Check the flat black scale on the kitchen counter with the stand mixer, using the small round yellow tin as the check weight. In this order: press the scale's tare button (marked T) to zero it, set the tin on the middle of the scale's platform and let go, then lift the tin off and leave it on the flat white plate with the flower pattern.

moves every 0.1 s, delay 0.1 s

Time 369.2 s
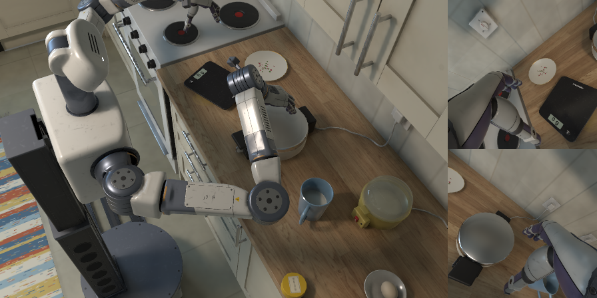C555 R539759461500600500590500545096t515488623i521606624m504606625r487607622l472604602e530737371 L485754556500600500410500455096t515512623i521394624m504394625r487393622l472396602e394748564

hold
Lt507496501i500497499m500499500
Lt537474501i501491496m500491499r500496499
Lt558443487i503475486m500478495r499487495l497496497
Lt549419467i505470479m500461483r497472485l494491493
Lt509413453i504473478m500465479r496470480l490484486
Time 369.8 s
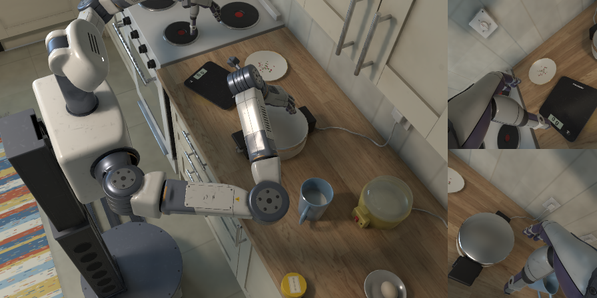C555 R539759461500600500590500545096t515488623i521606624m504606625r487607622l472604602e530737371 L485754556500600500410500455089t553487623i522385620m504383624r487388620l471395602e394748564

Lt485440464l491484485
Lt480469481i501495495m501492492r498491492l494492492
Li499500500m500499499
Lt496506505i493523517m500521515r500511509l499501501
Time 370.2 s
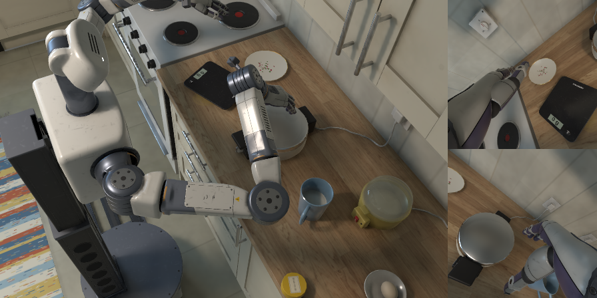C555 R539759461500600500589500545096t515488623i521606624m504606625r487607622l472604602e530737371 L485754556500600500410500455032t563401577i526361603m504348603r483358600l462380590e394748564

Lt492521512i490557525m499575519r502551521l502524513
Lt483536511i494578518m501601484r505590499l511563507
Lt471543501i498560505m503578454r506584459l515575477
Lt473537496m502533455r506547447l511550456
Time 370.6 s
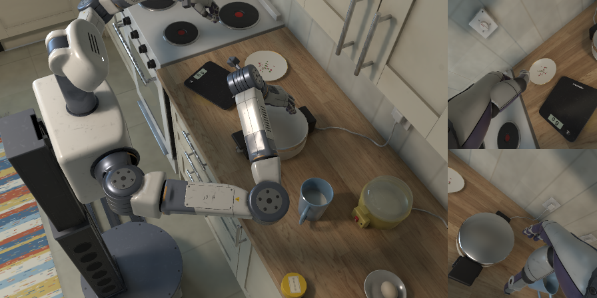C555 R539759461500600500589500545096t515488623i521606624m504606625r487607622l472604602e530737371 L485754556500600500410500455000t550418588i516418629m504424620r485413620l466411605e394748564

Lt482521494r502511466l507516464
Lt491508495i500505499m500501494l503501485
Lt497502497i501505499r500500497l501500496
R501502495 L499503500t498502500i501505499
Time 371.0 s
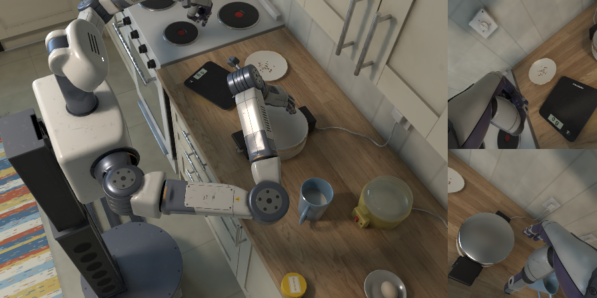C555 R539759461500600500589500545096t515488623i521606624m504606625r487607622l472604602e530737371 L485754556500600500410500455000t524453583i517447626m506457576r490460568l477461562e394748564

R502504486 L498506499500501499500t498502499
R503507475500501500500 L496511498501502498500
R504509466 L495515497501503497500
R505512457500501500500 L494519496501503497500
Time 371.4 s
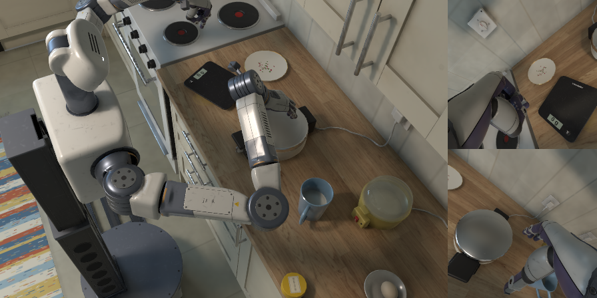C555 R539760457500600500590500545096t515488623i521606624m504606625r487607622l472604602e529738366 L485756556501600500410501456000t521456581i518453624m506457574r490460566l478462560e391748564

R506514450500501500500 L493522496501503497500
R507515447500502500500 L493524496501503497500
R507515446 L492524496501503497500
R507515446 L492524496501503497500
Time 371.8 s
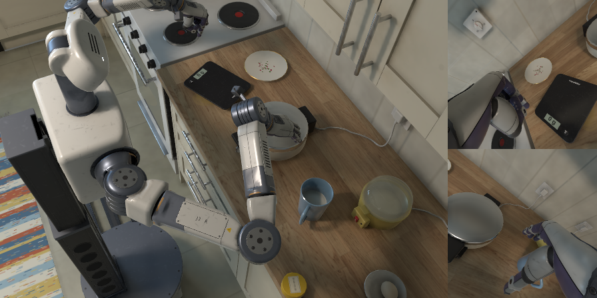C555 R542766437500600500591500542096t515488623i521606624m504606625r487607622l472604602e523741345 L482765554506600502408506461000t521456580i518454624m506457574r490460566l478462560e381748563

R507515447500501500500 L493525496501503497500
R507515447500502500500 L493525496501503497500
R508515446 L493525497501503497500
R507515446 L493524497500503497500
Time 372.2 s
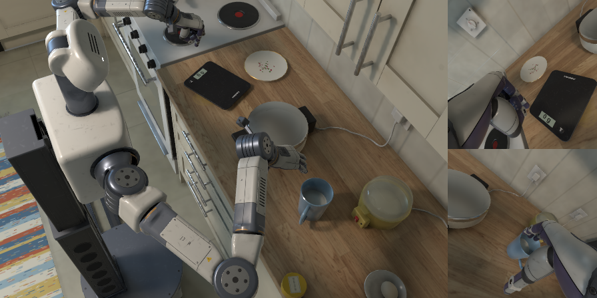C555 R545772414500600500591500541096t515488623i521606624m504606625r487607622l472604602e509741323 L479776553510599503407510465000t521456580i518454624m506457574r490460566l478462560e372745562

R507515447500502500500 L493524496500503497500
R507515447 L492525496501503497500
R507516447 L493525497501503497500
R508515446499501500500 L493525497501503497500
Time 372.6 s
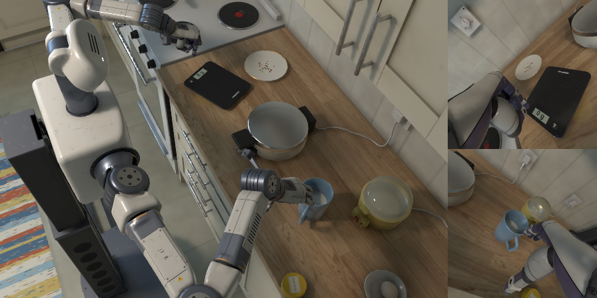C555 R548779392500600500592500539096t515488623i521606624m504606625r487607622l472604602e490736307 L476786551514599504406515469000t521456580i518454624m506457574r490460566l478462560e365741560

R508515446500502500500 L494525497501503497500
R507515447500502500500e464487487 L494525497501503497500
R507516447 L495525498501503497500
R507520450500501500500 L495524498501503497500
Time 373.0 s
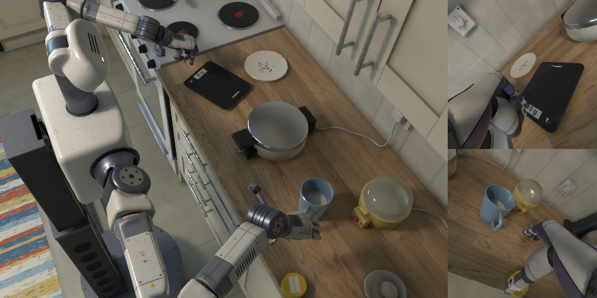C555 R551784373500600500593500538096t515488623i521606624m504606625r487607622l472604602e473729299 L474794550518598504406519473000t521456580i518454624m506457574r490460566l478462560e362738559

R506527454500502500500 L496524498501503497500
R504533466 L497522498501503498500
R503536480 L498519499501503498500
R502532492 L499514500500502498500
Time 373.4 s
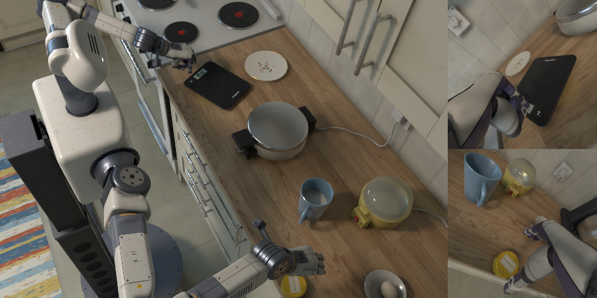C555 R554796352500600500593500536096t515488623i521606624m504606625r487607622l472604602e465726297 L472805549523597505405523478000t521456580i518454624m506457574r490460566l478462560e361738558

R501526498 L500510500500501498500
R500516500 L500507500
R499507500
hold
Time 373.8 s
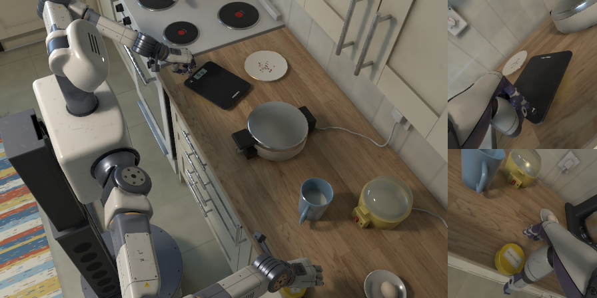C555 R554806350500600500593500536096t515488623i521606624m504606625r487607622l472604602e468726298 L472810549525597505405526480000t521456580i518454624m506457574r490460566l478462560e362739558

R500500500
hold
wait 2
L500501500
L500503500
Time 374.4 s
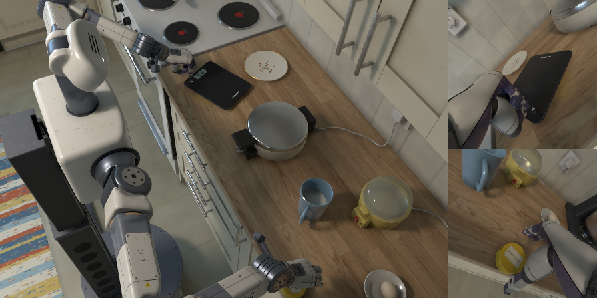C555 R554807350500600500593500536096t515488623i521606624m504606625r487607622l472604602e468726298 L472810549525597505405526480000t521456580i518454624m506457574r490460566l478462560e362739558

L500505500
L501506500
L501506500
L500505500
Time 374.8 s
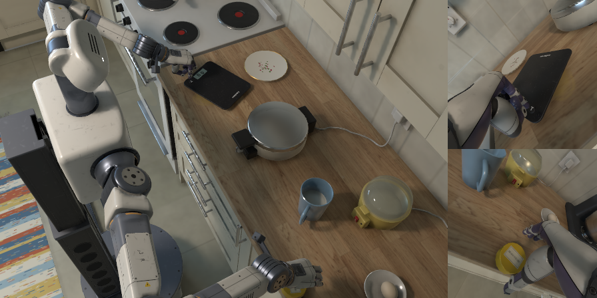C555 R554807350500600500593500536096t515488623i521606624m504606625r487607622l472604602e468726298 L472812549525597505405526480000t521456580i518454624m506457574r490460566l478462560e362740559

L500505501
L500505501
L500505500
L500504500
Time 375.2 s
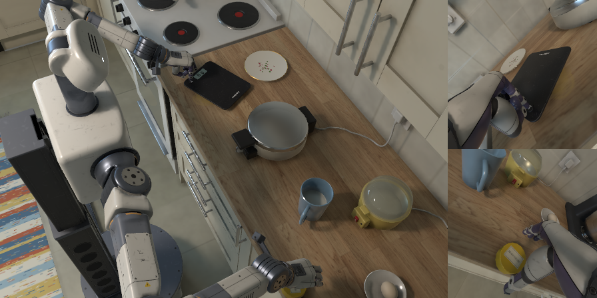C555 R554807350500600500593500536096t515488623i521606624m504606625r487607622l472604602e468726298 L472814549525597505405526480000t521456580i518454624m506457574r490460566l478462560e363742559

L500504500
L500505500
L500505499
L500504500
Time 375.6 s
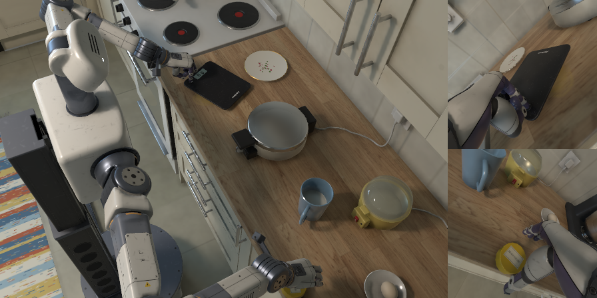C555 R554807350500600500593500536096t515488623i521606624m504606625r487607622l472604602e468726298 L472816549525597505405526480000t521456580i518454624m506457574r490460566l478462560e363743559

L500505500
L500506500i499498501
L500500500
Li499497501
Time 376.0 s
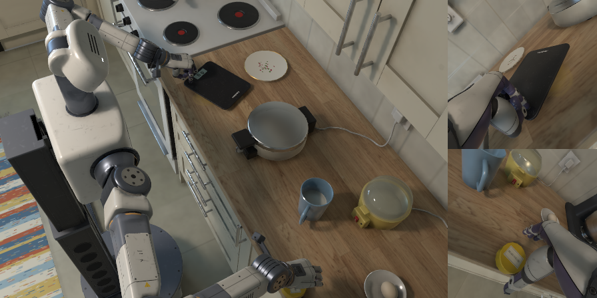C555 R554807349500600500593500536096t515488623i521606624m504606625r487607622l472604602e468726298 L472817549526596505406526480000t521456580i518454624m506457574r490460566l478462560e363744559

hold
hold
hold
hold
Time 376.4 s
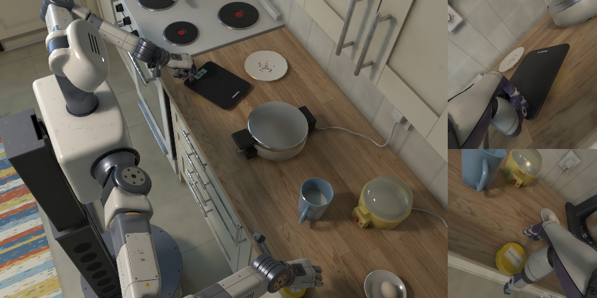C555 R554807350500600500593500536096t515488623i521606624m504606625r487607622l472604602e468726298 L472817549525597505405526480000t521456580i517452625m506457574r490460566l478462560e363743559

L500486500
L500471500
L500463500
L499464499i500501500
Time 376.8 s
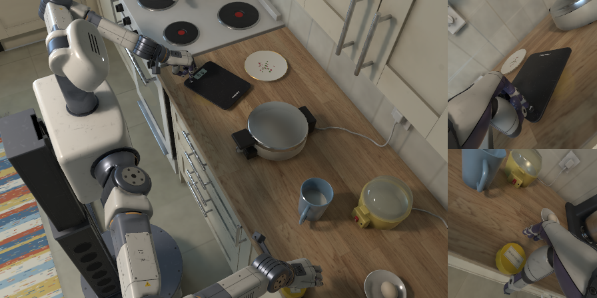C555 R554807350500600500593500536096t515488623i521606624m504606625r487607622l472604602e468726298 L472811549525597505405526480000t521456580i517451625m506457574r490460566l478462560e362740558

L499470499
L499477499500501500500
L500487500
hold
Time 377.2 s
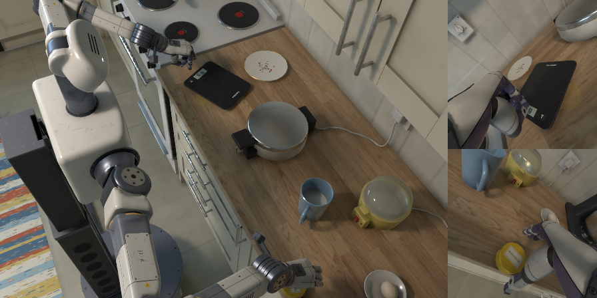C555 R554807350500600500593500536096t515488623i521606624m504606625r487607622l472604602e468726298 L472798549525597505405526481000t521456580i517452625m506457574r490460566l478462560e359733557

hold
hold
R502509499t500503501i500498501m500499500r500496500l500497501
R504519497t500513503i500493502m500496500
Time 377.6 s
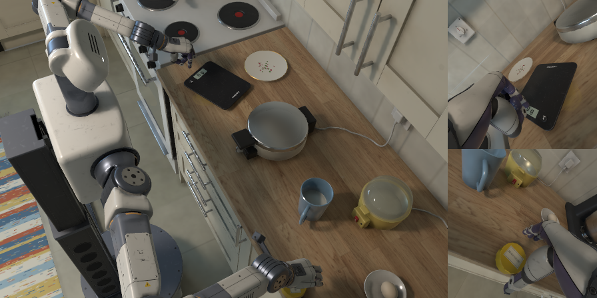C555 R554807350500600500593500536096t515488623i521606624m504606625r487607622l472604602e468726298 L472797549525597505405526481000t521456580i517452625m506457574r490460566l478462560e359732557

R503525498t500504501i500498501m500499500
R502524499t500515503i500492502m500494500
R500518500t500495499i500501500m500499500l501499501
R500511500m500499500
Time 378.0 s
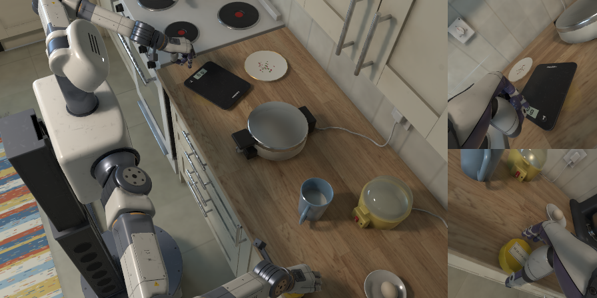C555 R555817349500600500593500536085t515500626i521599626m504602625r488603622l472601603e472728299 L472797549525597505405526481000t521456580i517452625m506457574r490460566l478462560e359732557

R500505500
Rl499500500
Rl499501500
hold
hold
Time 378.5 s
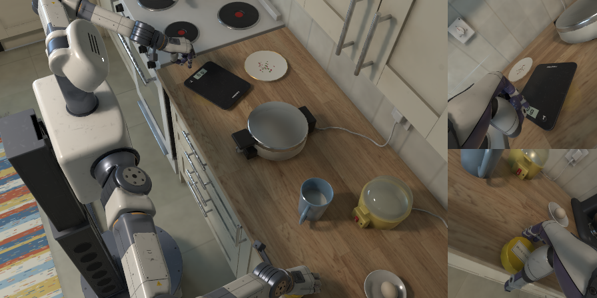C555 R555819349500600500593500536095t515491624i521602626m504602625r488603622l472601604e473729299 L472797549525597505405526481000t521456580i517452625m506457574r490460566l478462560e359732557

Rt500512500i500491500m500488500r500488500l501494503
Ri500490500l501491504
Rt500511500i500491499m500488500r500489500l500491504
Rt500510500i500491500m500488500r500488500l500491503
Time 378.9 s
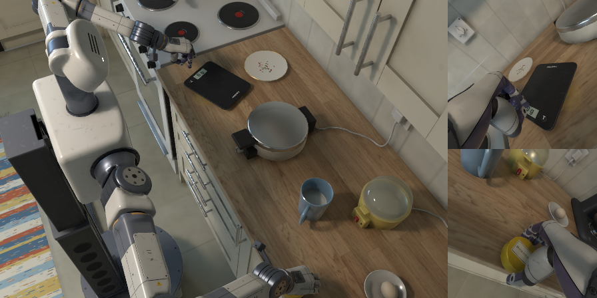C555 R555819349500600500593500536074t515502625i521592626m504591625r488592622l473594607e473729299 L472797549525597505405526481000t521456580i517452625m506457574r490460566l478462560e359732557

Rt500511500i500489500m500489500r500489500l500492501
Rt500501500i500501500m500500499r500496500
Rt500507500i500500499m500500499l500498500
Rt500515499i500497500m500498499
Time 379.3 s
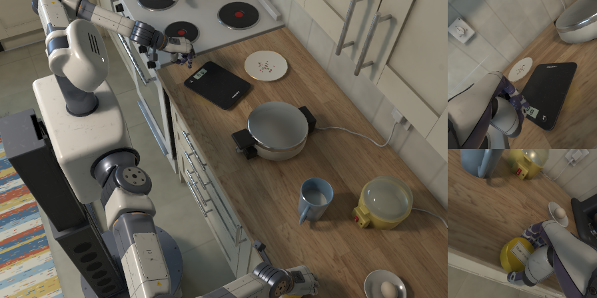C555 R555819349500600500593500536067t515505625i521588626m504587625r488582622l473585609e473729299 L472797549525597505405526481000t521456580i517452625m506457574r490460566l478462560e359732557

Rt500518499i500492500m500495500
Ri500491500m500494500
R500496500t501517499i499488500m500491499r500498500l500498500
R499490500
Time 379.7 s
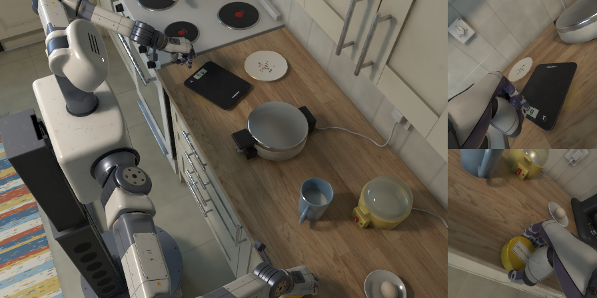C555 R555819349500600500593500536064t515509624i521588625m504588625r488583622l473585609e473729299 L472797549525597505405526481000t521456580i517452625m506457574r490460566l478462560e359732557

R498481502
R497472505i500490500
R494464512
R488458520
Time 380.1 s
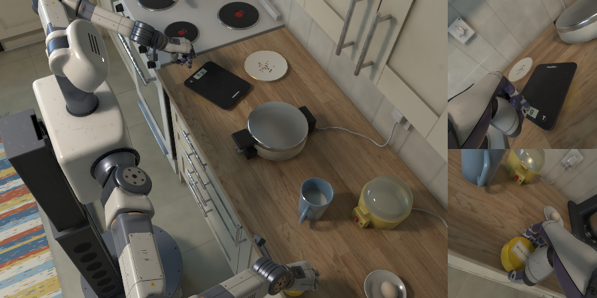C555 R555812350500600500593500536064t515508625i521587625m503587625r488581622l473583609e470727299 L472797549525597505405526481000t521456580i517452625m506457574r490460566l478462560e359732557

R483458528e489498498
R481461533e493501498
R481465533e497503499
R482470530
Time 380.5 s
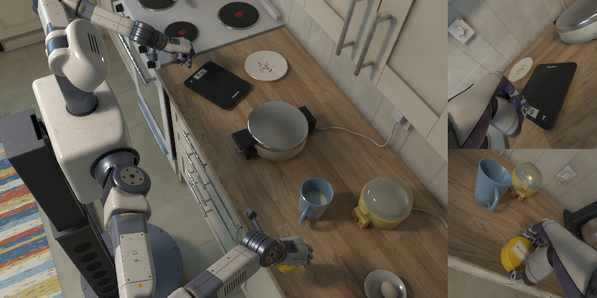C555 R547793362501600500593499536064t515508625i521587625m503587625r488581622l473583609e466726297 L472797549525597505405526481000t521456580i517452625m506457574r490460566l478462560e359732557

R485475525
R488480520
R492486514
hold
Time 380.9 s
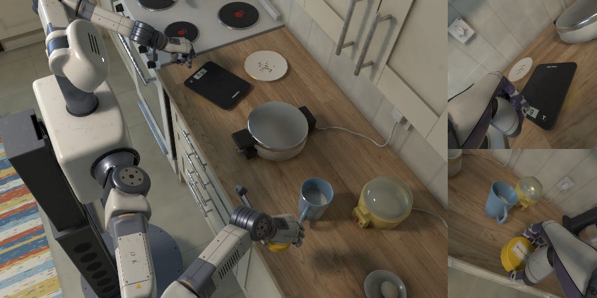C555 R542784371501600500593500535064t515508625i521587625m503587625r488581622l473583609e466727298 L472797549525597505405526481000t521456580i517452625m506457574r490460566l478462560e359732557

hold
R500500500t500518499m501492500
hold
hold
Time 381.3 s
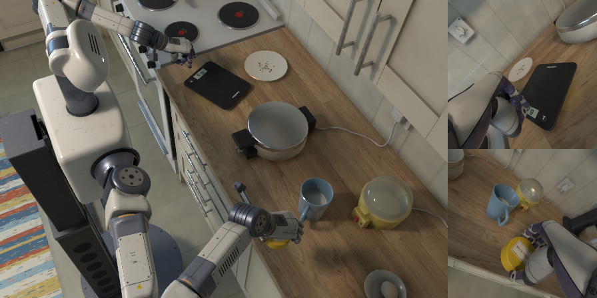C555 R541782372500600500593500536064t515508625i521587625m504587625r488581622l473583609e467727298 L472797549525597505405526481000t521456580i517452625m506457574r490460566l478462560e359732557

B500505507
B500513518
B500522531
B501531543
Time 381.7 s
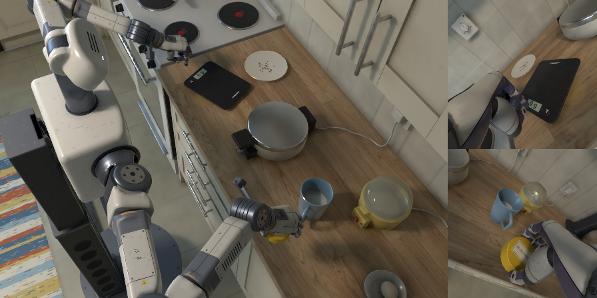C555 R542783379500600501592500539064t515508625i521587625m504587626r488581622l473583609e469727301 L466797553525597506406526478000t521456580i517452625m506457574r490460566l478462560e355732558

B502539553
B504546562
B506550569
B509553573
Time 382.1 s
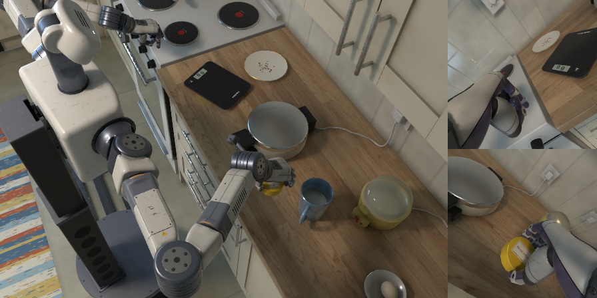C555 R539782420500600500584500554064t515508625i521587625m504587626r488581622l473583609e480727327 L436797579524597510411526462000t521456580i517452625m506457574r490460566l478462560e328732564

B513555576
B516554576
B519551574
B520547570
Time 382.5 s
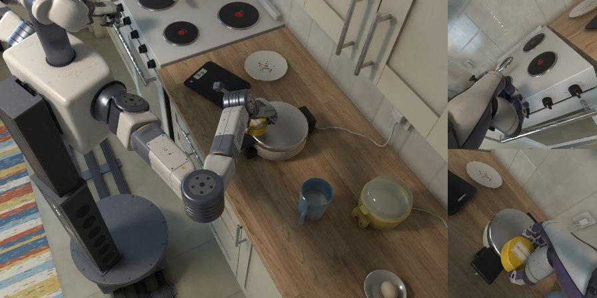C555 R529782475500600500570500572064t515508625i521587625m504587626r488581622l473583609e492727370 L392797606521597515422526443000t521456580i517452625m506457574r490460566l478462560e291732567

B520541563
B519534554
B517527545
B513518532
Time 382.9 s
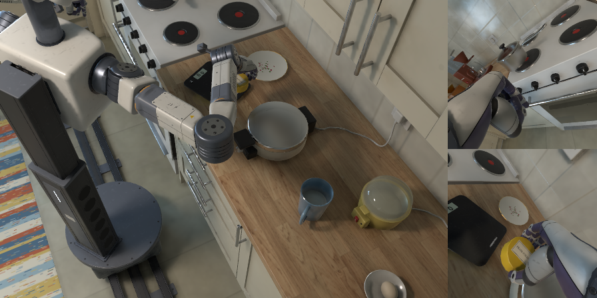C555 R515782519500600500556500583064t515508625i521587625m504587626r488581622l473583609e498727411 L357798623518597518434526430000t521456580i517452625m506457574r490460566l478462560e263732564

B508511520
hold
hold
hold
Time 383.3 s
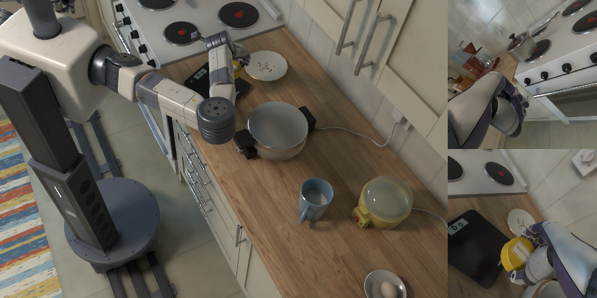C555 R511782530500600500551500586064t515508625i521587625m504587626r488581622l473583609e500727425 L348798626517597519437526426000t521456580i517452625m506457574r490460566l478462560e254732563

hold
hold
hold
hold
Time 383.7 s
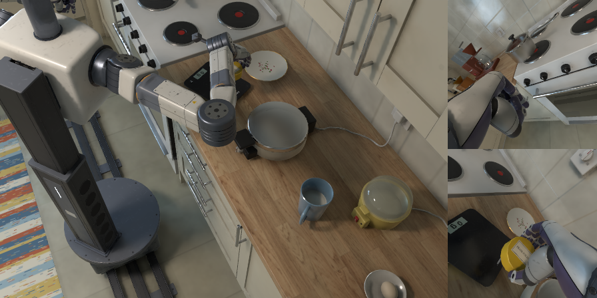C555 R512782529500600500552500586064t515508625i521587625m504587626r488581622l473583609e500727425 L349797626517597519437526427000t521456580i517452625m506457574r490460566l478462560e255732563

hold
hold
hold
R499501501
